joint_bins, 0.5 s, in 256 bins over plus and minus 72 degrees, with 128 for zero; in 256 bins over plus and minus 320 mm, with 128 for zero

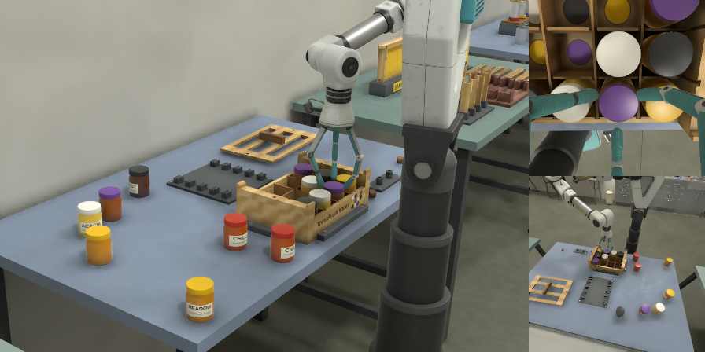R joints 61 77 -95 128 -117 69 9, 270 -285 94, -1 -1 -100, -68 -73 1, 54, tips 0 -32 199, 28 17 200, -30 18 199. Torso joints 481. Base. Camera -217 1395 800, 34 -86 -37, -92 -38 3

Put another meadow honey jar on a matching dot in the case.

130 97 134 130 129 147 161 81 128 128 128 129 128 128 128 128 128 128 128 128 128
